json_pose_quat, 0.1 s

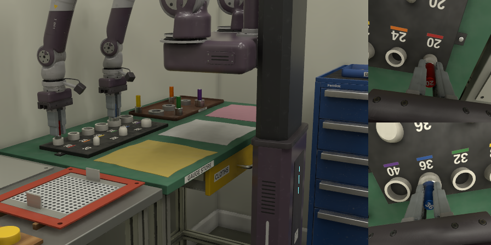R 446 -61 897, 0 1 -100, 10 99 1, 18. L 474 206 894, -1 -1 -100, 10 99 -1, 17. Base. Camera -466 1356 1262, 40 -88 -23, -91 -41 -1
{"right": {"position": [0.446, -0.061, 0.897], "rotation": [0.001, 0.052, 0.999, 0.003], "gripper": 0.018}, "left": {"position": [0.474, 0.206, 0.894], "rotation": [0.004, -0.051, -0.999, 0.005], "gripper": 0.017}, "base": [0.000, 0.000, 0.000]}

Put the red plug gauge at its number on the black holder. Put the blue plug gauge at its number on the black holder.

{"right": {"position": [0.446, -0.060, 0.893], "rotation": [0.000, 0.052, 0.999, 0.003], "gripper": 0.000}, "left": {"position": [0.474, 0.205, 0.894], "rotation": [0.003, -0.051, -0.999, 0.005], "gripper": 0.000}}
